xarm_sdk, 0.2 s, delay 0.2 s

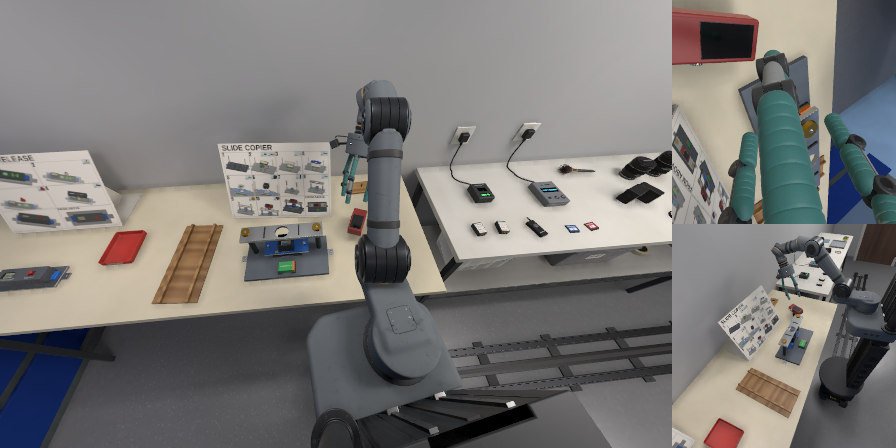R 510 -24 203, -46 27 -85, -85 -43 32, 78. Base. Head -13 54. Camera 12 152 760, 58 -14 -80, -23 -97 0
arm.set_servo_cartesian([510.1, -23.9, 202.9, 159.5, 25.1, -72.3])
arm.set_gripper_position(520)
base.move(0.0, 0.0, 0.0)
head.move(-13.3, 53.6)

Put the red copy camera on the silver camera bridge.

arm.set_servo_cartesian([512.3, -61.5, 142.9, 159.9, 29.8, -66.7])
